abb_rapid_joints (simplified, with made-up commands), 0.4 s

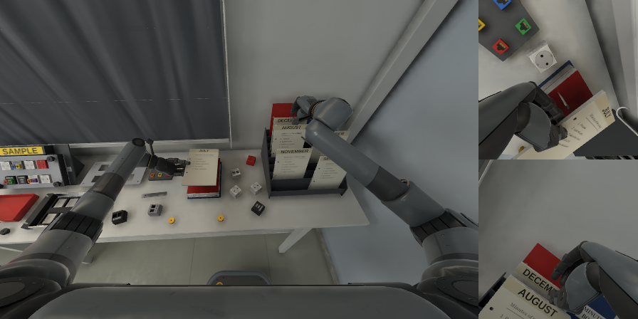R joints 27 53 -30 112 17 -57 51, 671 -230 333, 41 2 -91, 91 4 41, 16, tips 16 31 123, 25 63 124, 6 63 124, -14 63 121. L joints 26 39 -16 61 99 -80 84, 595 243 118, 7 -100 3, -7 3 100, 0, tips 16 -36 123, 24 -52 124, 6 -52 123, -13 -51 120. Torso joints 721. Base. Head 0 50. Camera 127 0 721, 64 0 -77, 0 -100 0
T_ROB_R: MoveAbsJ [27.2,53.2,-29.7,112.2,17.0,-57.4,51.0], v10, fine, tool0;
T_ROB_R: g_MoveTo 15.6;
T_ROB_R: Set_thumb [16.2,30.6,123.2];
T_ROB_R: Set_index [24.9,62.6,124.5];
T_ROB_R: Set_middle [5.6,62.9,124.1];
T_ROB_R: Set_ring [-14.0,63.2,121.1];
T_ROB_L: MoveAbsJ [26.5,38.9,-15.7,61.2,99.0,-80.4,84.2], v10, fine, tool0;
T_ROB_L: g_MoveTo 0.0;
T_ROB_L: Set_thumb [16.3,-36.2,122.8];
T_ROB_L: Set_index [24.0,-52.4,124.0];
T_ROB_L: Set_middle [5.6,-52.4,123.5];
T_ROB_L: Set_ring [-13.0,-51.3,120.3];
Set_torso [721.1];
Set_base [0.0,0.0,0.0];
Set_head [-0.1,50.4];

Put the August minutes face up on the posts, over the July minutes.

T_ROB_R: MoveAbsJ [26.5,52.3,-29.9,111.1,15.5,-55.6,51.4], v30, fine, tool0;
T_ROB_R: g_MoveTo 16.1;
T_ROB_R: Set_thumb [16.3,30.7,123.2];
T_ROB_R: Set_index [24.9,62.6,125.1];
T_ROB_R: Set_middle [5.6,62.8,124.0];
T_ROB_R: Set_ring [-13.9,63.3,121.1];
T_ROB_L: MoveAbsJ [26.0,38.0,-15.1,60.0,99.4,-79.5,83.4], v20, fine, tool0;
T_ROB_L: Set_thumb [20.6,-65.1,109.3];
T_ROB_L: Set_index [23.1,-35.2,115.8];
T_ROB_L: Set_middle [5.6,-45.9,120.3];
T_ROB_L: Set_ring [-12.9,-48.1,119.0];
